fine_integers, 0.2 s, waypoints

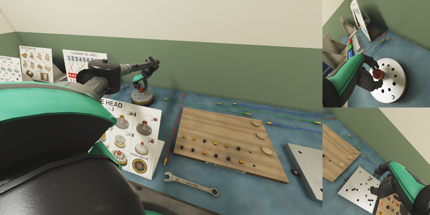R 602 -301 307, 1 0 -100, 87 50 1, 31, tips 15 23 124, 24 70 125, 6 70 125, -10 40 66, -21 39 60. L 492 653 107, 1 1 -100, 32 -95 -1, 38, tips 15 -20 124, 23 -73 125, 6 -73 125, -10 -40 66, -22 -39 60. Base. Head 43 40. Camera 73 58 557, 54 52 -66, 69 -73 -2
60234,-30125,30654,15723,27088,70,3135,1457,2334,12441,2365,6951,12507,588,6988,12492,-995,4042,6572,-2139,3861,5980,49205,65329,10661,-30886,-5136,-147,3813,1479,-2033,12443,2324,-7347,12531,629,-7344,12518,-978,-4034,6579,-2155,-3923,5967,0,0,0,7576,7054

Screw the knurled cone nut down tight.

60154,-30117,30701,15720,27091,84,3141,1452,2337,12371,2367,6947,12508,588,6983,12496,-1001,4045,6569,-2114,3859,5990,49061,65266,10650,-30812,-5715,-58,3794,1465,-2045,12443,2323,-7354,12529,608,-7283,12509,-979,-4030,6586,-2133,-3927,5975,1,-18,-3,7567,7054
